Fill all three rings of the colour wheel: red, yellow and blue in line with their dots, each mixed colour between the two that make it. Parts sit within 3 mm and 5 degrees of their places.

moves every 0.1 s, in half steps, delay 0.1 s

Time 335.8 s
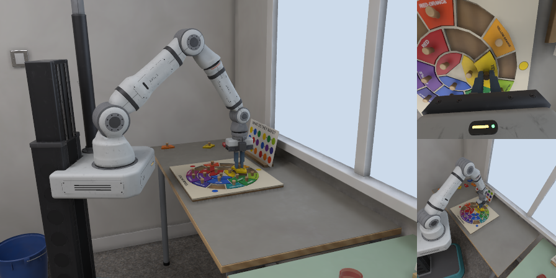C515 R530633627499600500596500528012e481500601

hold
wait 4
R500502500
R502506500
R502508500
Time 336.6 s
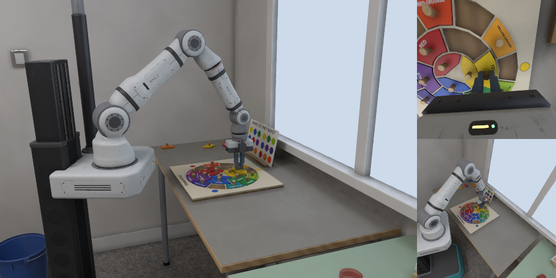C515 R530634627500600500596500528012e482501602

R500508500
R500508500
R500506500
R500504500
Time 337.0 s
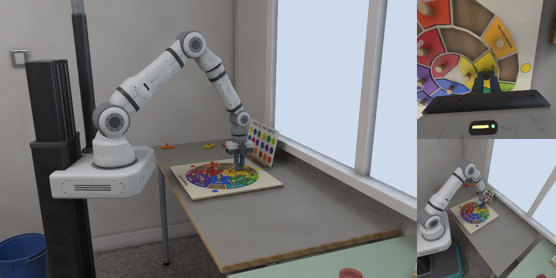C515 R530636627500600500596500528012e483502602

hold
hold
R500502500498500500517
hold
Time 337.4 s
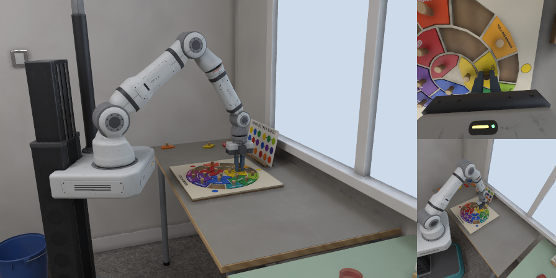C515 R531636628500600500596500528012e483502603

R498502500500500500500
hold
R500498500
hold
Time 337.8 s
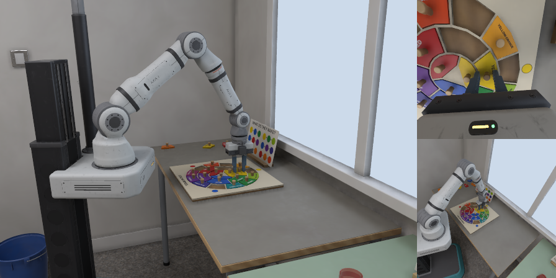C515 R530637627500600500596500528029e483503603

hold
hold
R500484500
R500468500
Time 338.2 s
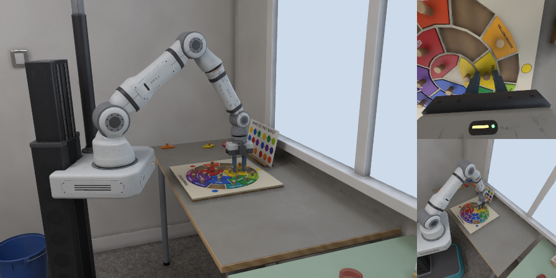C515 R530636627500600500596500528029e483503603

R495458505
R486460514500498500500
R467468541500494500500
R444480570500488500500
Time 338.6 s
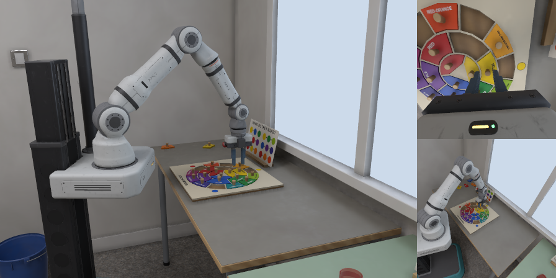C515 R529628630500600500596500529029e479498602

R426490593500480500500
R418498602500474500500
R416502604500472500500
R416502606500472502500
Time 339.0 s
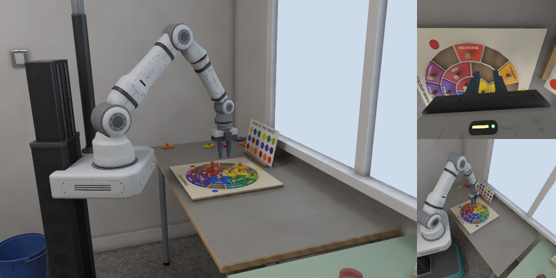C515 R513626649501600500590499543029e470495611

R415502608500472502500
R414502605500472500500
R416504606502470500500
R416504606502470500500
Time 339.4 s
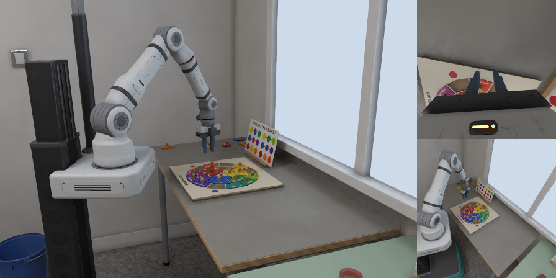C515 R494627672501600499579500561029e460497624

R416502606500472500500
R416502606500472500500
R416502606502472502500
R416504606502472502500
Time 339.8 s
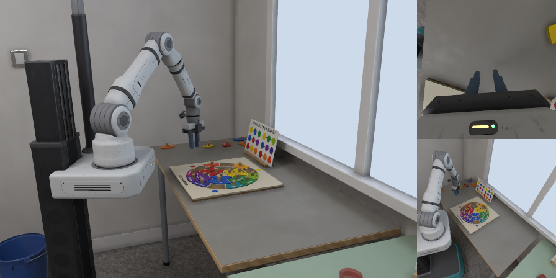C515 R476628694501600499564500577029e449501636

R416504606500472500500
R416504606500472500500
R416502606502472500500
R416502604502472500500
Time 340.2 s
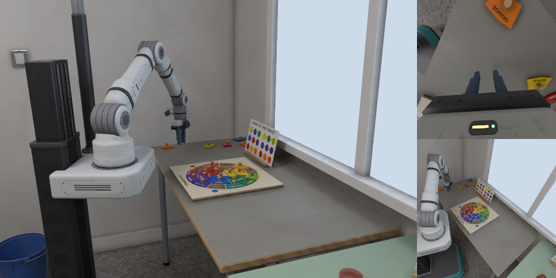C515 R456628719501600499545500589029e436513650

R421504599502476500500
R429506588500482502500
R449506567500488502500
R466506545
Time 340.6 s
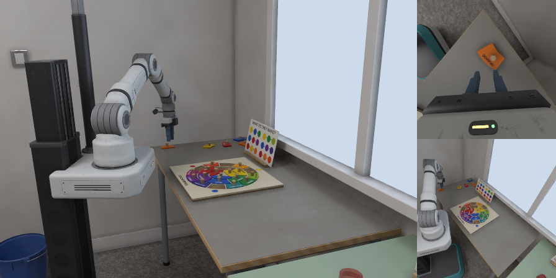C515 R442629736500600499532501595029e429523657

R480506525
R488506514
hold
hold
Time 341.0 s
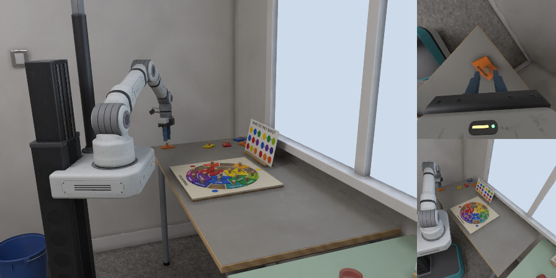C515 R437630741500600499531501595029e427530660

hold
hold
hold
R500510500
R500520500
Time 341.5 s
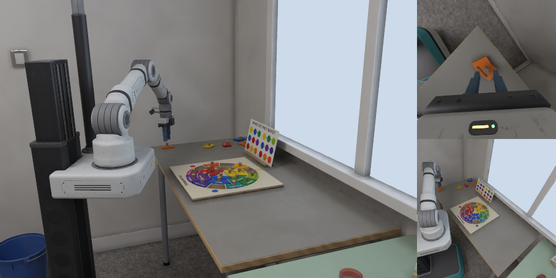C515 R438630741500600500531500595029e427530660

R500530500
R500532500
R500528500
R500518500
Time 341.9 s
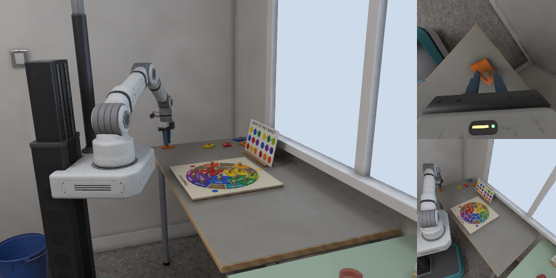C515 R438637741500600499531501595029e427533661

R500510500
hold
R500500500
R500498500502500500470
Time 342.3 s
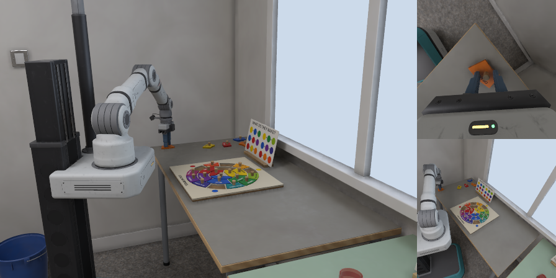C515 R438639741500600499531501595029e427535662

hold
hold
R500500500
hold
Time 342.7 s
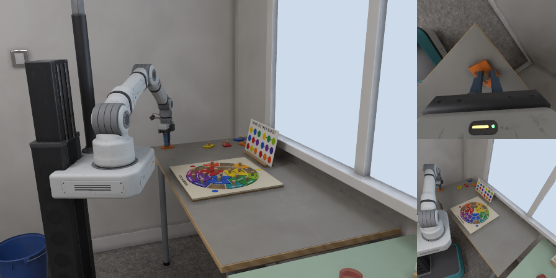C515 R438639741500600500531500595014e427534661

hold
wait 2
R500482498
R505462495
R522444477500498500500
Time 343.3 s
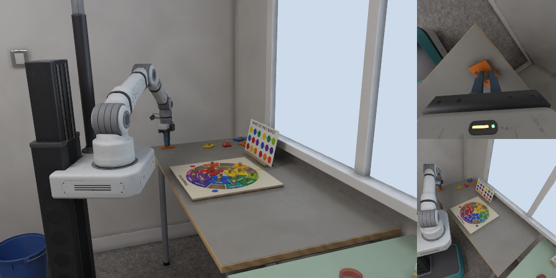C515 R438638741500600500531500595013e427534661

R540442454498492500500
R557456434500478500500
R569476422500460500500
R574490419498440500500
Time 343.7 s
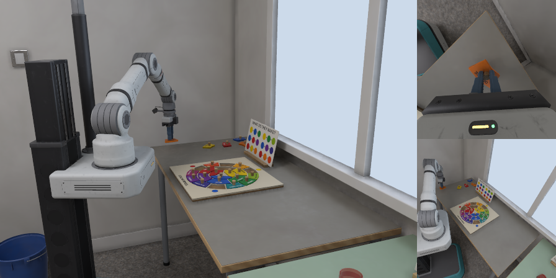C515 R445627733500600501524499597012e431520655

R572496419498424500500
R572500417500416500500
R572500417500414500500
R574498417498414500500
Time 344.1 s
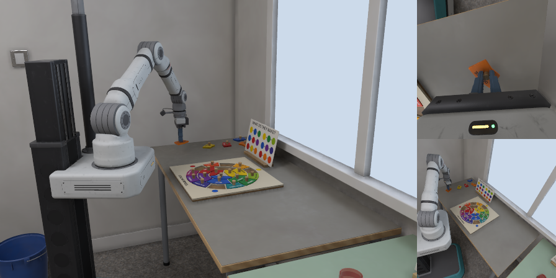C515 R461626715500600501473499596012e439509646

R572498419498412500500
R572498417498412502500
R572498417500414502500
R574500417500414500500
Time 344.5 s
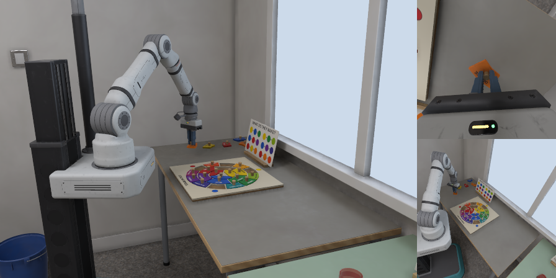C515 R477626698500600500421500561012e448503638

R572500419500412500500
R572500419500412500500
R572498417500414500500
R574498417500414500500
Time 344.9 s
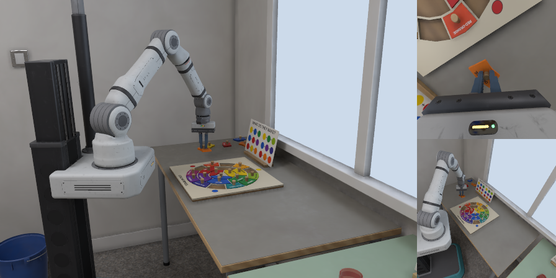C515 R492626681499600500400499503012e457499629

R572500419500416500500
R572506419500426500500
R570510420500442498500
R555520436498464498500
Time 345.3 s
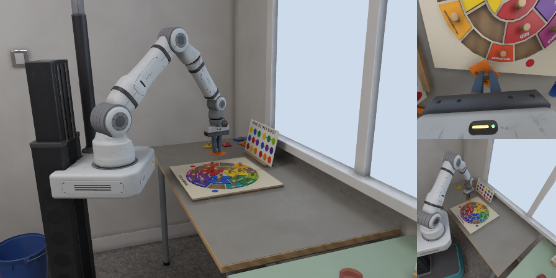C515 R508626663499600500415500447012e466498620

R540528456498482498500
R522530477
R508524489500498500500
R500516498
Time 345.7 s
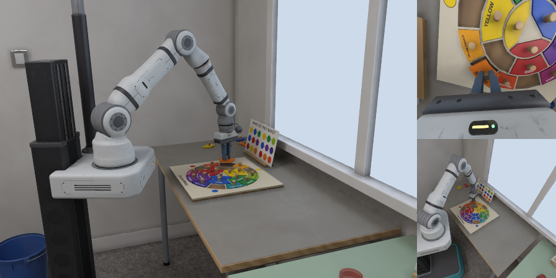C515 R517631653500600500426500433012e473501616

R500510500
hold
R500502500
hold
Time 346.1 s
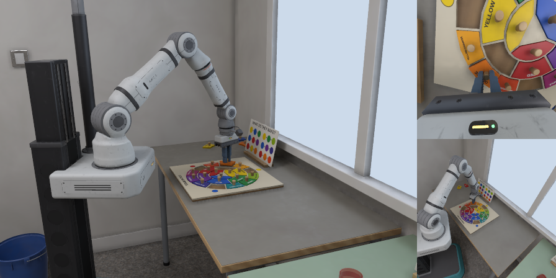C515 R518634653500600500426500432012e474502616

hold
hold
R500500500
R500504500
R500508500
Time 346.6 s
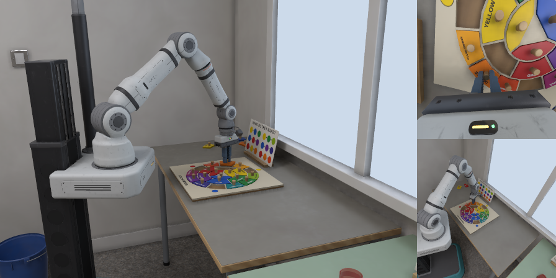C515 R518634653500600500426500432012e474503617

R500508500
R500508500
R500508500
hold
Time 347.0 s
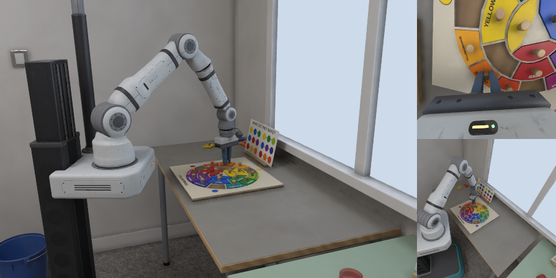C515 R518636653500600500426500432013e475504617

hold
hold
R498500500500500500517
hold
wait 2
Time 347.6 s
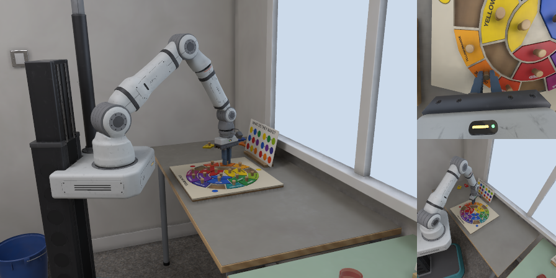C515 R517636653500600500426500432019e475504617

hold
hold
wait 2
R500494500
R500482500e500482500
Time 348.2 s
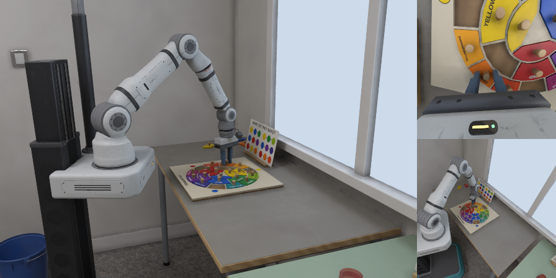C515 R517636653500600500426500432029e475504617

R500466500e502466500
R500458500e502458500
R500462500e502462500
R500474500e502474500
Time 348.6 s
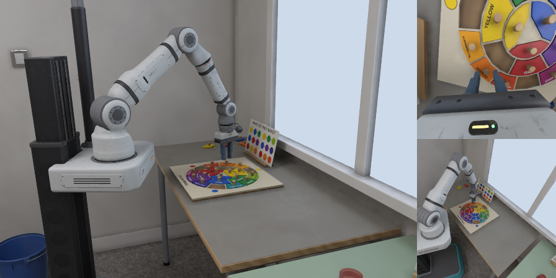C515 R518629653500600500426500432029e475498617

hold
hold
hold
hold
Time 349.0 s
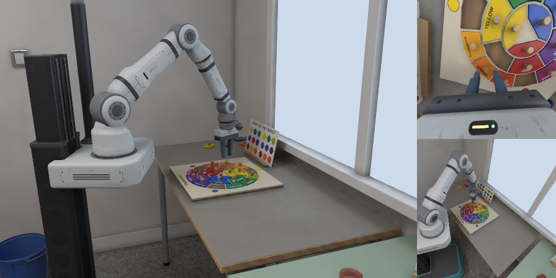C515 R518627653500600500426500432029e475495617

hold
R500486500
R500470500
R499460496
R500460490500502500500
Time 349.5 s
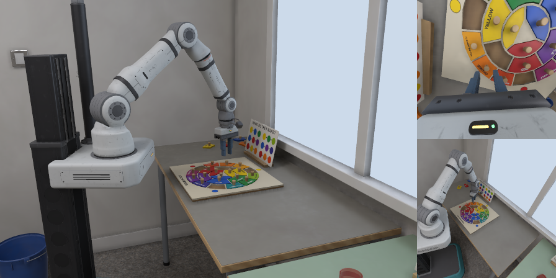C515 R518624653500600500426500432029e474493616

R498468461500512500500
R495476430500522500500
R492488401500538500500
R492496385500552500500
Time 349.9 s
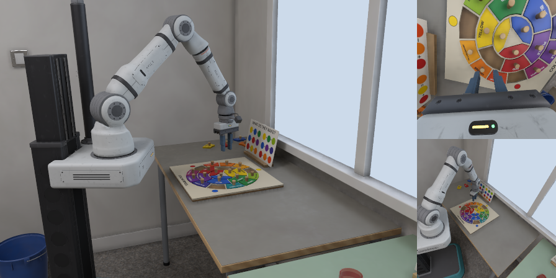C515 R517617645500600500421500439029e472486610

R492500377500560500500
R492500375500564500500
R492500375500564502500
R492502375498564502500
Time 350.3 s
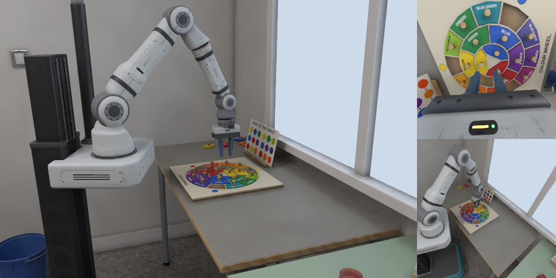C515 R516617620500600501403501476029e473480597

R492502375498564500500
R490502375498560500500
R492500375498548500500
R492502377498534500500
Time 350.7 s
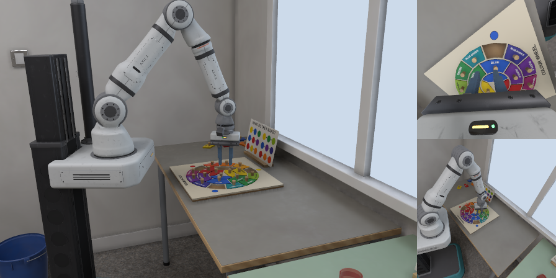C515 R514618590500600501404500527029e474476578

R492502385500520500500
R492502397
R495500422
R499500447
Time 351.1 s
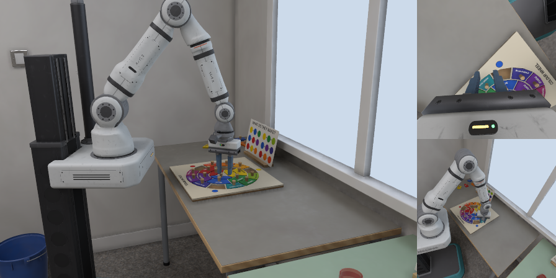C515 R513618569500600501408500539029e474475567

R500500474
hold
hold
hold
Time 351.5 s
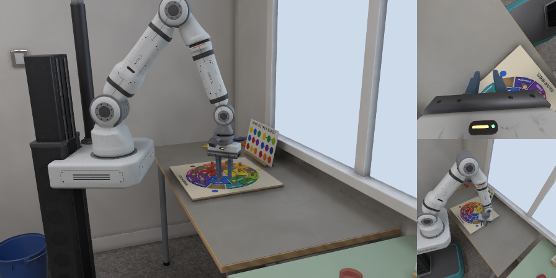C515 R512618561500600501408500539029e474475563

B500500501
B496500507
B489500519
B481499537
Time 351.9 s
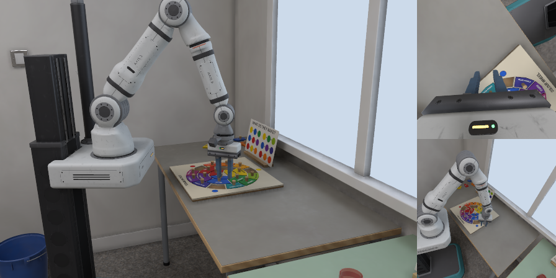C515 R512618562500600500408500539029e474475563

B474500553
R500500502 B468500569
R499500504 B463499585
B459499599
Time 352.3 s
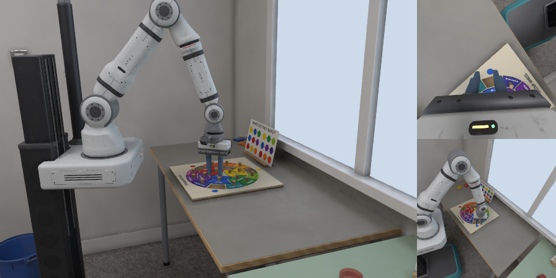C515 R502618571500600500405500531029e463476569

B457499608
B457500615
R500500502 B460500620
B462499620
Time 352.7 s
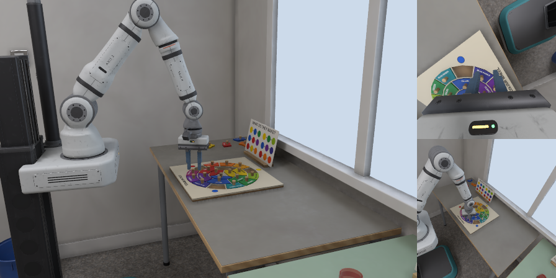C515 R481618588500600500401500513029e444475579

B466498616
R500498498 B472500605
B477499590
R502500498 B483498570
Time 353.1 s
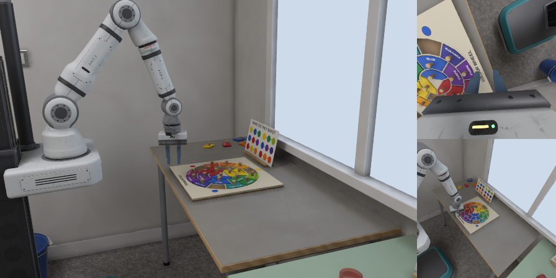C515 R460618605500600501400500493029e426475589

R501500494500500500500 B491500548
B497499531
R502502498 B500498525
B503499530
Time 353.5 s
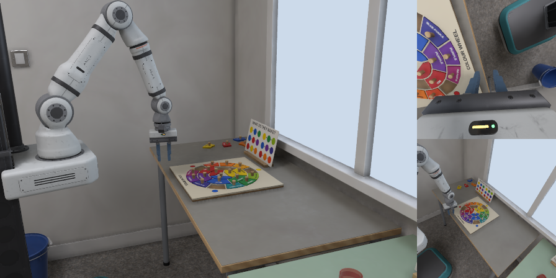C515 R451618615500600500402500482029e418476595

B505499539
B506500550
B508500560
R500500502 B511502570
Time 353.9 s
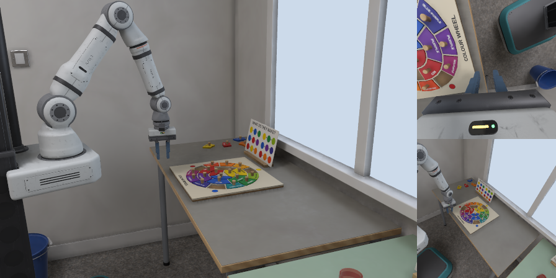C515 R448618622500600500403500475029e417475600

B514503579
R500500502 B515503587
B517505594
B518507596
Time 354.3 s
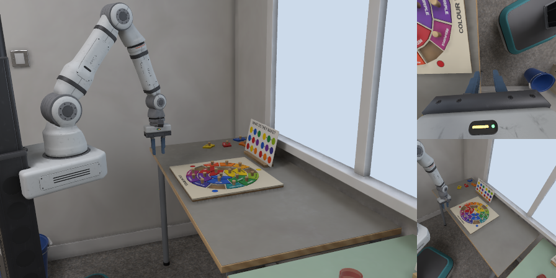C515 R440618640500600500409500458029e413476613

B519509597
R500500500 B518510597
B519514591
B519516588
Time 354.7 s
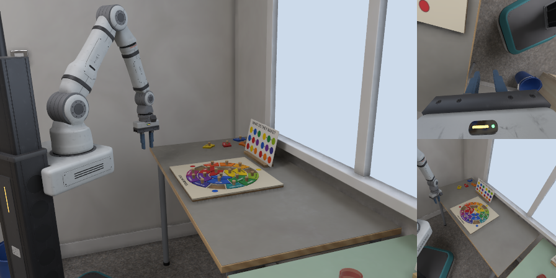C515 R423618663500600500423500436029e404476630

B519518585
B520521582
B520522578
B517522573
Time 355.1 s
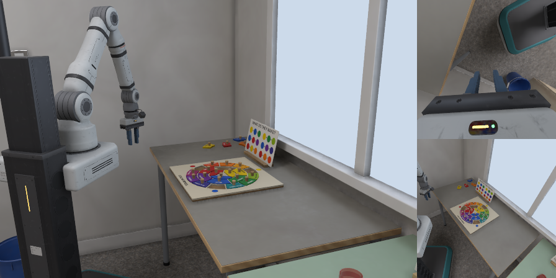C515 R402618681500600500440500420029e392475644

B516525563
B514527553
B511527546
B508529535
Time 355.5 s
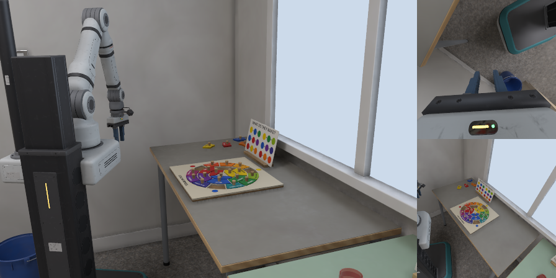C515 R382618693500600500458500409029e380476654

B506531522
R500500500 B503531513
B500532503
B500533495
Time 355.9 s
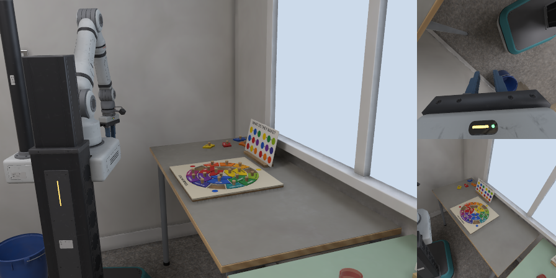C515 R373618697500600500467500406029e374475659

B503533491
R502500502 B509533482
R502502502 B516532469
R502502502500502500500 B523531458
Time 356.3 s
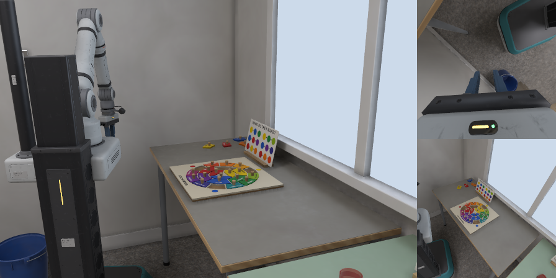C515 R372618700500600500468500405029e373475662

R500500500 B528530445
R502500500 B533528434
B537526425
B541524417
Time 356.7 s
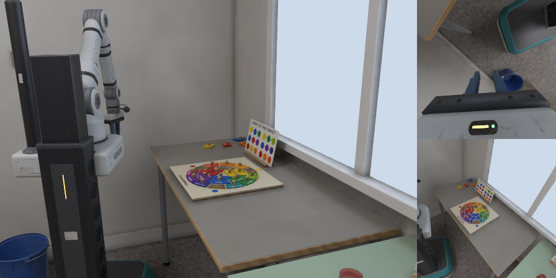C515 R376618713500600500463500407029e376475674

B543522412
R502500500 B546520411
B547517408
B547514408
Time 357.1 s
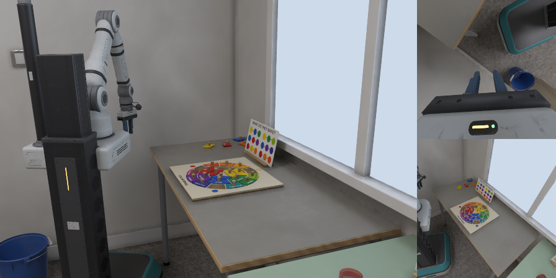C515 R390618730500600500453500412029e386475693

B546512408
B545509411
B542506413
B538505417
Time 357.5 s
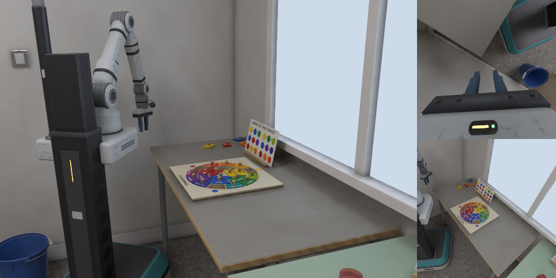C515 R408618747500600500442500418029e399475710

B534502423
B530500431
B524499439
B518498450
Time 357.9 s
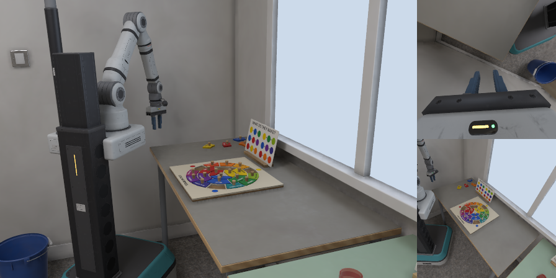C515 R425618758500600500433500426029e411475722

B512496465
hold
hold
R496498499
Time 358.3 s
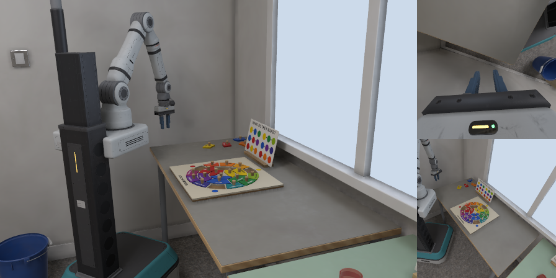C515 R435618759500600500427500432029e418475725

hold
hold
hold
R519502493500502500500 B500500500
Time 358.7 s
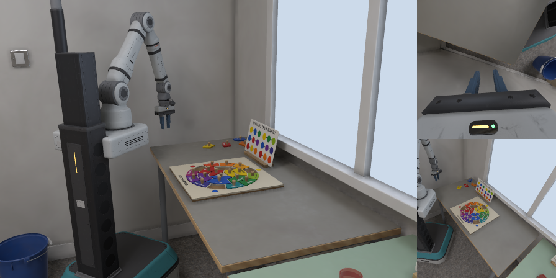C515 R435618759500600500427500432029e418475725

R543506487500504500500
R575512476500506500500
R599518468500508500500
R618520461500510500500
